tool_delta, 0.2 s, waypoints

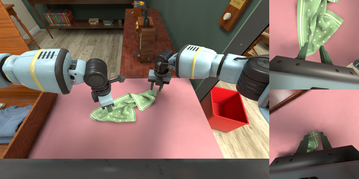R 126 510 407, -3 100 0, 99 3 -17, 38. L -120 451 256, 1 100 0, 38 0 -93, 38. Base. Head 0 52. Camera 535, 0 79 62, 100 0 0

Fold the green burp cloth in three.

R500500510500501498500 B500500500
